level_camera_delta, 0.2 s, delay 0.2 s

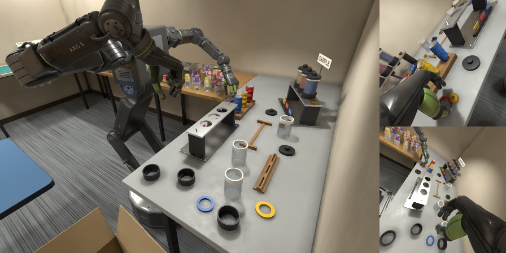R -74 210 526, -1 100 0, 80 1 60, 18, tips 15 30 124, 24 63 125, 6 63 125, -10 40 66, -21 39 60. L 229 505 1184, 1 100 0, -41 0 91, 46, tips 15 -16 124, 24 -78 125, 6 -77 125, -10 -40 66, -21 -39 60. Base. Camera 573, -3 53 85, 100 6 0

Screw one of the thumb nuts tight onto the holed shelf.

R500500500500500500499t500500500i500500500m500500500r500500500l500500500 L498509500501500499501t500500500i500500500m500500500r500500500l500500500 B500500500
